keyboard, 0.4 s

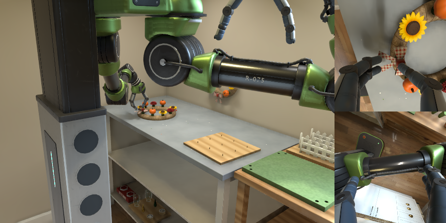R 182 22 625, -1 100 1, 90 1 -44, 126, tips 0 -75 146, 12 74 147, -12 74 147. L -169 497 1711, 3 100 0, 90 -3 44, 32, tips 0 24 144, 12 -25 147, -12 -25 147. Base. Camera 1371, 0 30 96, 100 -1 0

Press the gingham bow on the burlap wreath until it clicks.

R> w1 L> r15 z25 thumb 0 16 1 index 0 -12 0 middle 0 -12 0
